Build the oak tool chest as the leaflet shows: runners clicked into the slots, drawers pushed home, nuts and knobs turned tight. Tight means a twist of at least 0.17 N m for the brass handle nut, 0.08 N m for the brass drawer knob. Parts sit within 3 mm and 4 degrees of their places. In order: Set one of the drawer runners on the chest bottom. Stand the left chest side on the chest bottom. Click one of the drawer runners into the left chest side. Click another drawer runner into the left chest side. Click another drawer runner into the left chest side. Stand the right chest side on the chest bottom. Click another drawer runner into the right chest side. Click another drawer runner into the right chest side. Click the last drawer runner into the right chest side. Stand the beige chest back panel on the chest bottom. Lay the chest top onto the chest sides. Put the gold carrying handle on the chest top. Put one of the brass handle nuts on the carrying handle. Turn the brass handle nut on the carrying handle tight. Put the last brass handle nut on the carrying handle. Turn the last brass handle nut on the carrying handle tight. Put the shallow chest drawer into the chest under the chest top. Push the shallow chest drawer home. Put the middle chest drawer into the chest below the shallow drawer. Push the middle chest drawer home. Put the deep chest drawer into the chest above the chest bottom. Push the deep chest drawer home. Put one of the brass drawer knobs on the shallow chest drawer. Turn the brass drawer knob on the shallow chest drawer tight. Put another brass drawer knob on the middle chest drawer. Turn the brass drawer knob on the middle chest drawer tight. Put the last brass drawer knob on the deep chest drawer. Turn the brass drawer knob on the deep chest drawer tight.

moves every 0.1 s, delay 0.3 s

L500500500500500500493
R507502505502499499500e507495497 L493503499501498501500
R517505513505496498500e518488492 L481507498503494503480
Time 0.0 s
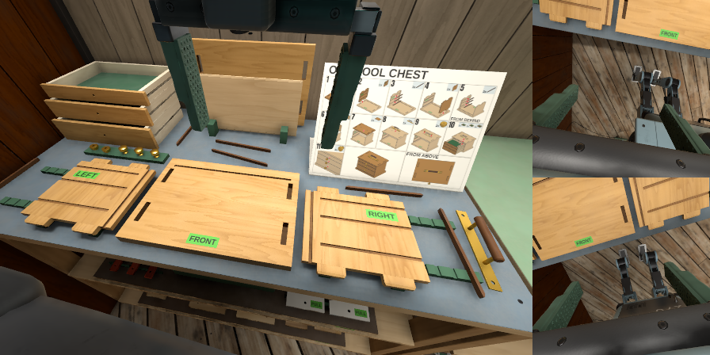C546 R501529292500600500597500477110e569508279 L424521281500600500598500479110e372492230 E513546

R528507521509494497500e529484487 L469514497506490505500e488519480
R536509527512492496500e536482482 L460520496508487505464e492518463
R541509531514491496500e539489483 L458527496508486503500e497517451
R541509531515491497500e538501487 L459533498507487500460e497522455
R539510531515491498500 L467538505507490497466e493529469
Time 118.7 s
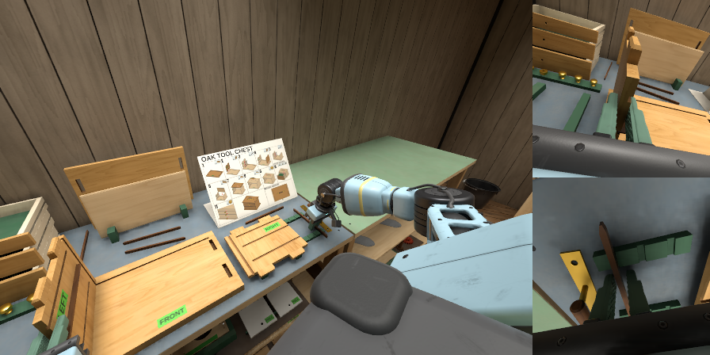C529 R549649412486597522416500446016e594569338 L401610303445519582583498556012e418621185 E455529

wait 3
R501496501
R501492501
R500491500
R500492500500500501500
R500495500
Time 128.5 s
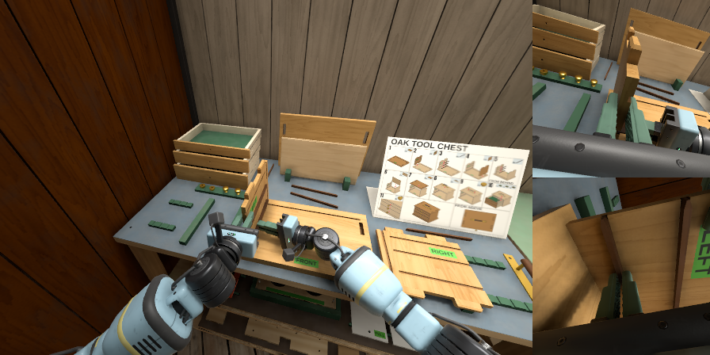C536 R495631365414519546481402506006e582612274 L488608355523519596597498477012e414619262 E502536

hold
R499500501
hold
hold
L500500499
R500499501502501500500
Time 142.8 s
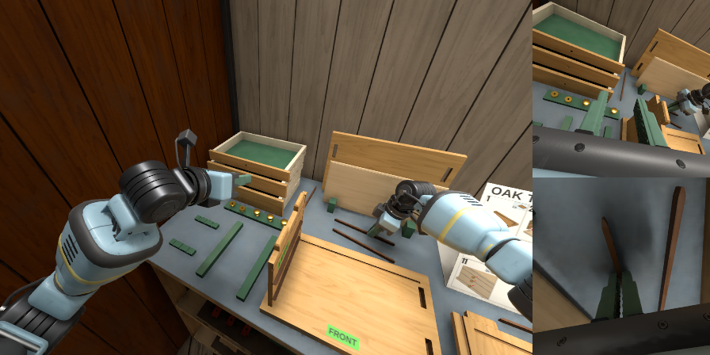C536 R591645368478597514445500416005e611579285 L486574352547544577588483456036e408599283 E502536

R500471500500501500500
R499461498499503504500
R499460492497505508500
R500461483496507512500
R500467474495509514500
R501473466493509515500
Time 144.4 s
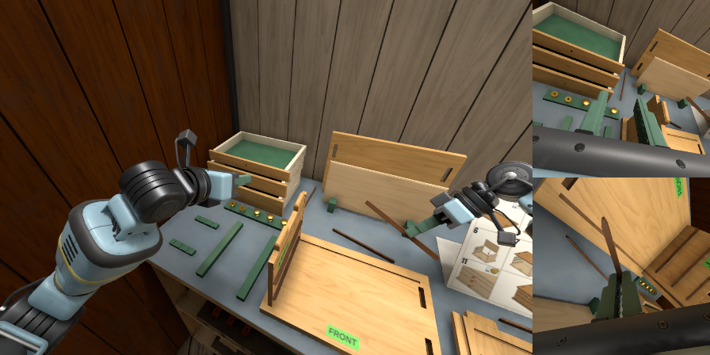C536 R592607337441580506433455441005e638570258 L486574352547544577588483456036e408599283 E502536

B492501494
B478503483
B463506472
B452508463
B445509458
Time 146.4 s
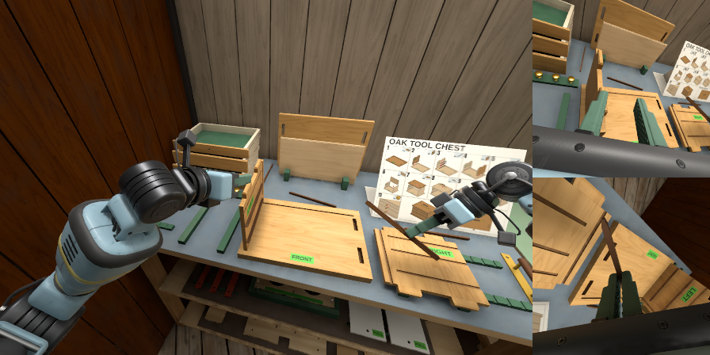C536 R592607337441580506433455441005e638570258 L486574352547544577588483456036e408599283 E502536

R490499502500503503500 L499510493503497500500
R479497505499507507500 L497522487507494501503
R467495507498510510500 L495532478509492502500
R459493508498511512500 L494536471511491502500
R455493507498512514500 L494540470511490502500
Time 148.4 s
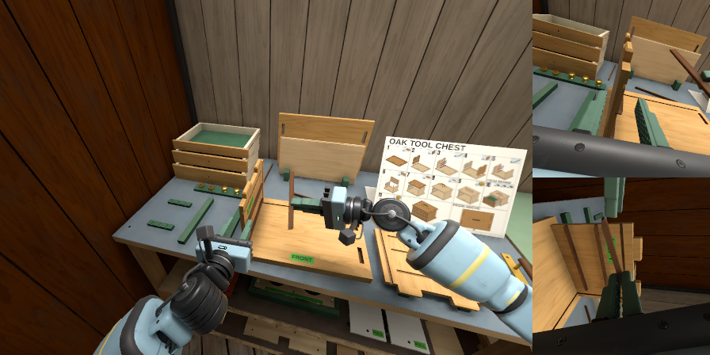C536 R516594351410519538477403492005e616593271 L485604344519517597598500481039e413622254 E502536

R476509522498502509500
R481509519499501504500
R489505511
L500500500
hold
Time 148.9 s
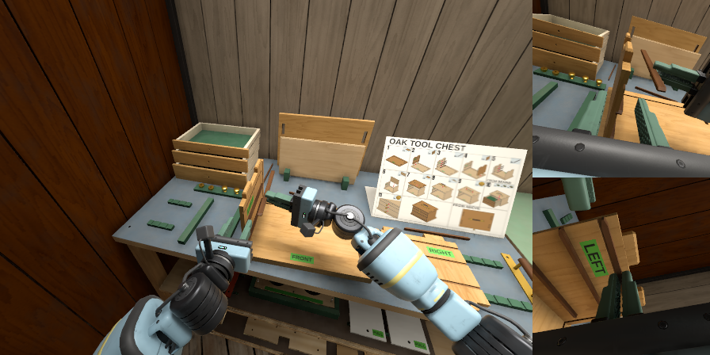C536 R500598362410500544500400500005e595606275 L485604344519517597598500481039e413622254 E502536

hold
R497501501500500499500 L499504507499500499500
R494502501500500498500 L498507514498501499493
R493502501499500498500 L500508520
R494502501 L502508522499500500492
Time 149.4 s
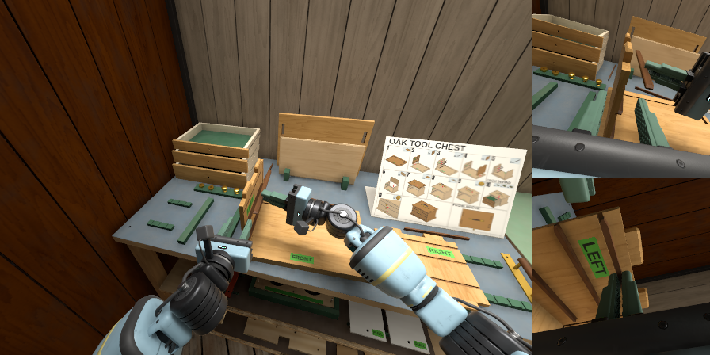C536 R498598364410500544500400500005e591606277 L485604344519517597598500481039e413622254 E502536

R494503501499501499500 L503505519
R494502501500501498500 L502503514
R496501501 L501501507
R498501500
hold
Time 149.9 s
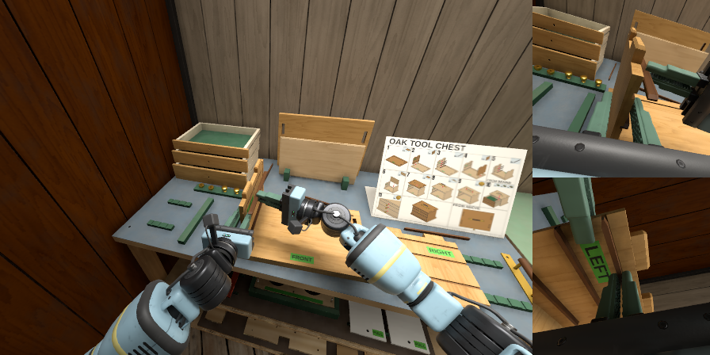C536 R495600365411503545497400501005e590605278 L485608354520519596598499480026e414621259 E502536

hold
L500500500500500500474
hold
hold
hold
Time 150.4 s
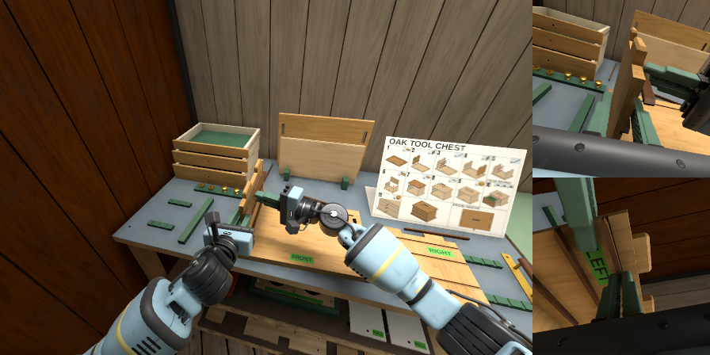C536 R494600365411504545496400501005e590604279 L485608355520519596598499480024e415621260 E502536

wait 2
R499500500499499501500
R497500499
R495500499500499501500
R494500500
R494500501
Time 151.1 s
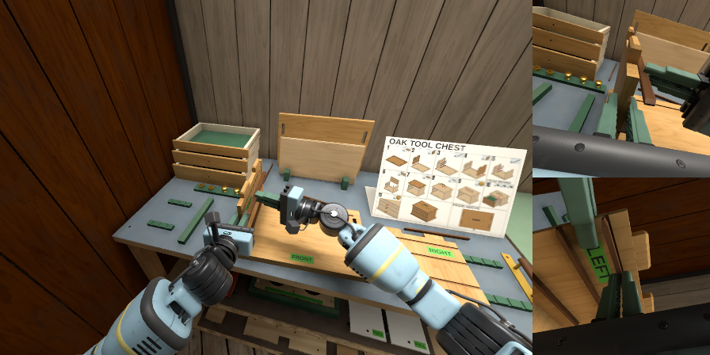C536 R494600365411504544497400501005e590604279 L485608355519519596598499480012e415621260 E502536

R495500502
R496500501
R497500501
R497500501
R498500501
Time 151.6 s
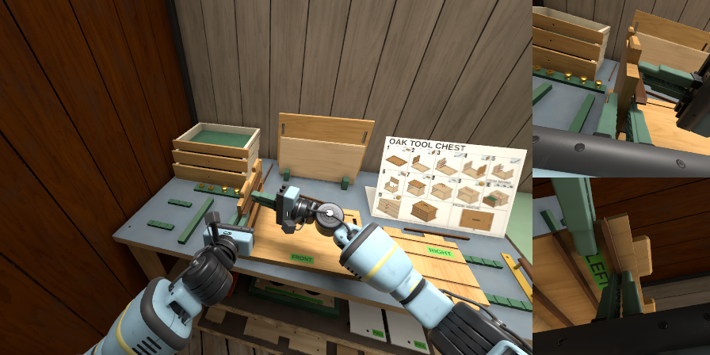C536 R491600365410503544498400501005e587605280 L485608355519519596598499480012e415621260 E502536

R499500502
R500500504
R500500504
R500500503
R499500502
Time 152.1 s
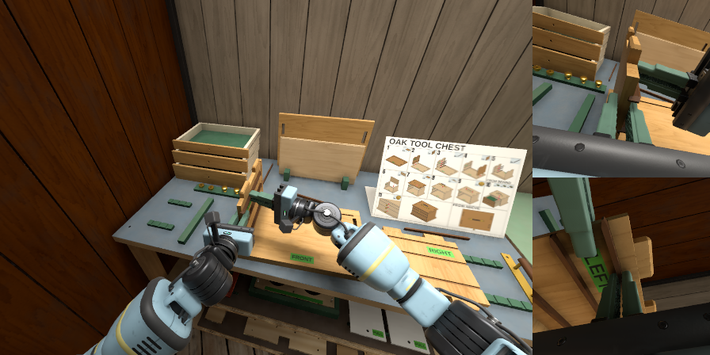C536 R490600366410503544497400501005e586604280 L485608355519519596598498481012e415621260 E502536

R497500502
R496500502 L502500499
R495500502 L503500499e499498502
R494500502 L505500498
R493500502
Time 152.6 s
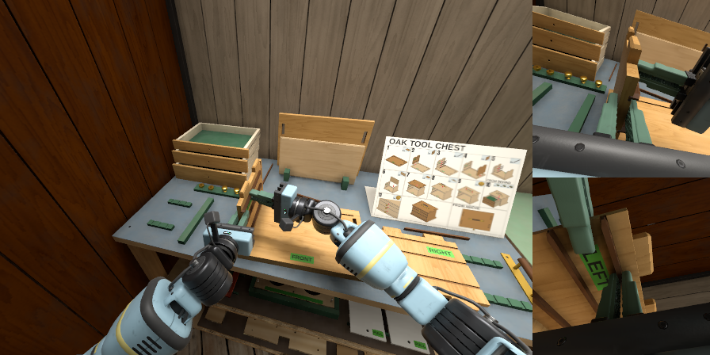C536 R490600367410503544497400501005e585604281 L485608356519519596598498481012e415621260 E502536

R500500501 L500500500500500500500
hold
hold
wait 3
R502500501500500500515 L501501499500501501500
R503500500 L501501499500501502500
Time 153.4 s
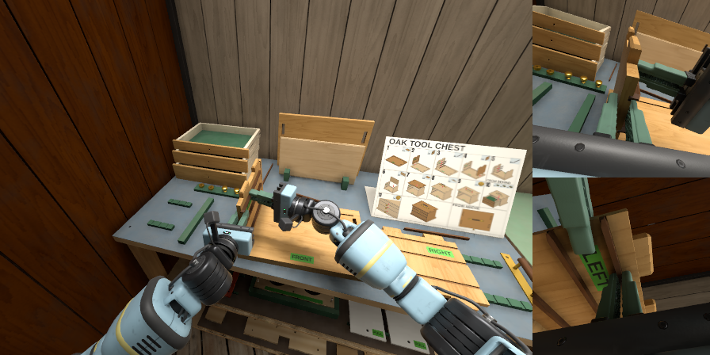C536 R490600367410503544497400501005e585604281 L485608356519519596598498481012e415620260 E502536

L501501499
hold
hold
hold
hold
R513500496 L500501499500501500524
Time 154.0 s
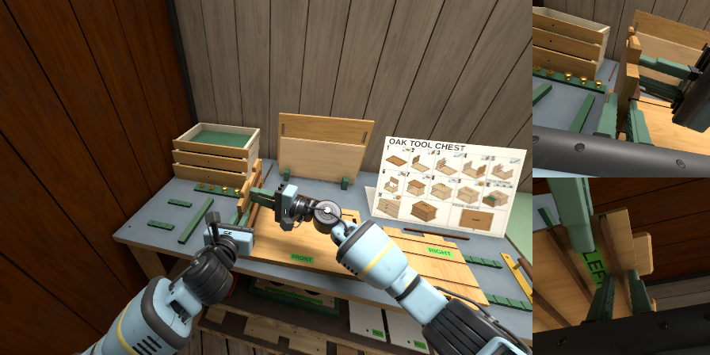C536 R490600367410503544497400501020e585604281 L485608356519519596598499480012e415620260 E502536

R527500491500502500500
R541502488500507501500
R546504488500512502504 L500498499
R537506489499512502500 L499498495
R522505491499509501500 L498498491
R515505493500507501500 L497499489
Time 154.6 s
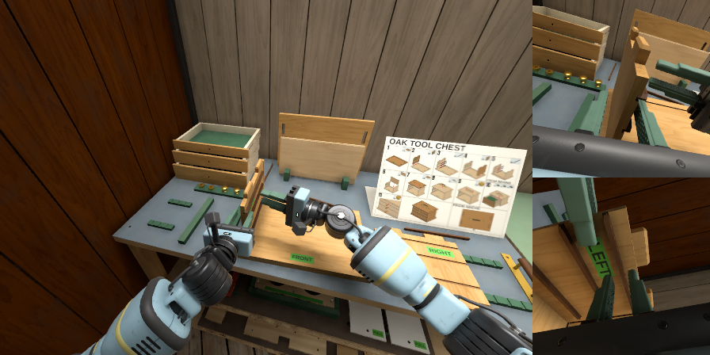C536 R501600364412503548498400502020e595605276 L485608355520519596598499480036e414620260 E502536

R513504492500507501500 L497498489
R513505490500507501500 L498497488
R516505488500507500500 L501496485500502500500
R517509484498509498500 L505495481501504500500
R518509482498510498500 L507494479501504500500
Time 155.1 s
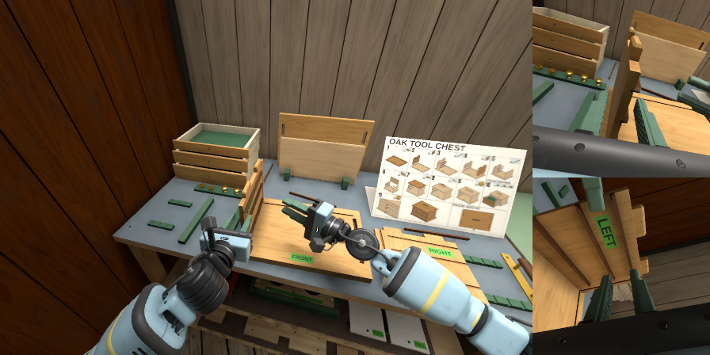C536 R515604359422501563501400503024e611600269 L484607351520519596598499480036e413621257 E502536

R519510481498509498500 L513494480501505500500e498500498
R520510480497508497500 L529493487501507500500
R518507484498507496500 L542492492502509500500
R511504491499504497500 L540493494502508500500
L528495495501506500500
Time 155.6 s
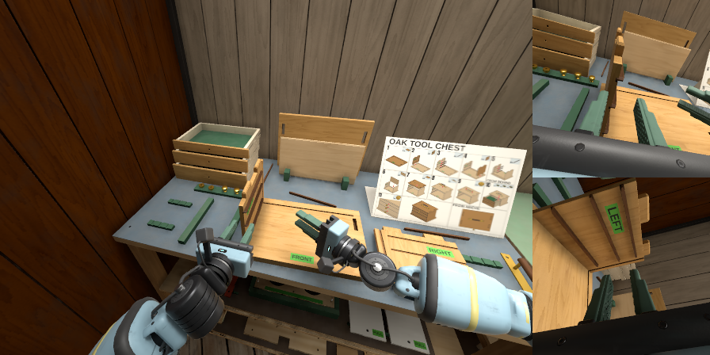C536 R525608350434505575499400505024e624585270 L488604341527518595596499473036e411622254 E502536

R499500500 L513497497
L503499499
hold
hold
hold
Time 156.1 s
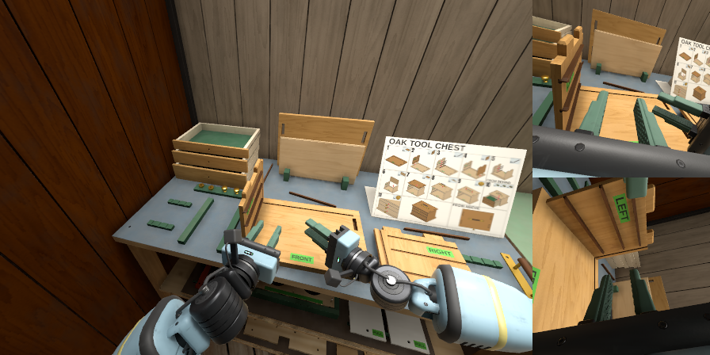C536 R530610345439509579495400508024e627582267 L504601338537516591593500462036e420623258 E502536

B500500498
B500499488
B500497473
L501500500 B499495457
B499493445
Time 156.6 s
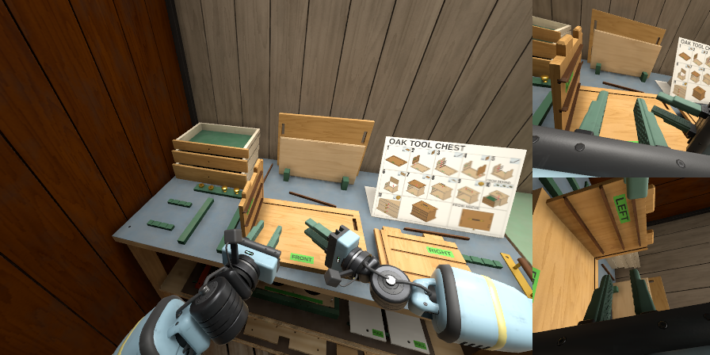C536 R530610345439509579496400508024e627582267 L504601338538516591592500462036e420623258 E502536

B499492436
B499492431
B499492431
B499493435
B499493442
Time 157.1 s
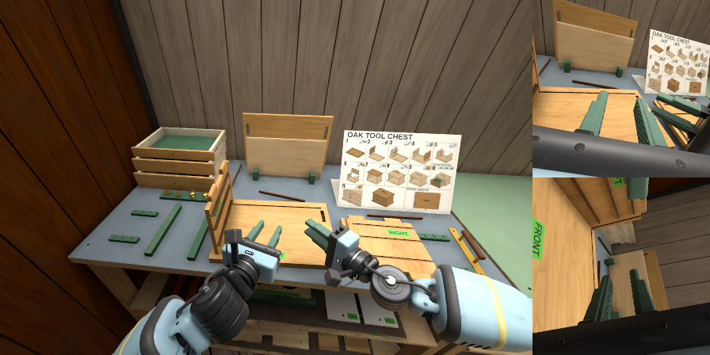C536 R530610346439509579496400508024e627582267 L505601338538516591592500462036e420623258 E502536

B499495453
B500496467
B500498484
hold
hold
